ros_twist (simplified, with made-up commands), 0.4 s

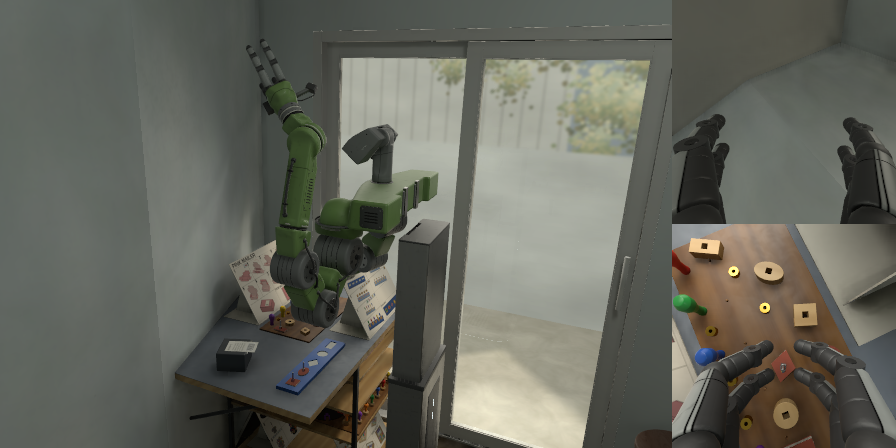R 530 -450 90, -17 -35 -92, -91 42 1, 22, tips 18 -19 147, 18 19 147, -18 19 147, -18 -19 146. L 263 285 1102, 66 -31 68, 26 -76 -60, 126, tips 18 74 147, 18 -74 147, -18 -74 147, -18 74 147. Base. Camera -499 1479 1099, 40 -87 -28, -91 -42 2

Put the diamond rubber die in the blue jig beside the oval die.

right_twist: {linear: {x: 0.002, y: -0.003, z: -0.002}, angular: {x: 0.00, y: 0.00, z: 0.01}}
right_gripper: {position: 0.022}
right_thumb: {thumb_x: 0.000, thumb_y: 0.000, thumb_z: 0.000}
right_index: {index_x: 0.000, index_y: 0.000, index_z: 0.000}
right_middle: {middle_x: 0.000, middle_y: 0.000, middle_z: 0.000}
right_ring: {ring_x: 0.000, ring_y: 0.000, ring_z: 0.000}
left_twist: {linear: {x: -0.001, y: 0.001, z: 0.000}, angular: {x: 0.00, y: 0.00, z: 0.00}}
left_gripper: {position: 0.126}
left_thumb: {thumb_x: 0.000, thumb_y: 0.000, thumb_z: 0.000}
left_index: {index_x: 0.000, index_y: 0.000, index_z: 0.000}
left_middle: {middle_x: 0.000, middle_y: 0.000, middle_z: 0.000}
left_ring: {ring_x: 0.000, ring_y: 0.000, ring_z: 0.000}
cmd_vel: {linear: {x: 0.000, y: 0.000}, angular: {z: 0.000}}
